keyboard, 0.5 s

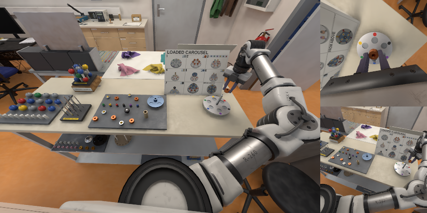R 400 406 493, 0 100 0, 66 0 -75, 27. Base. Camera 544, 0 75 66, 100 0 0

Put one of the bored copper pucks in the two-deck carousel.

> d12 f72 e3 x27
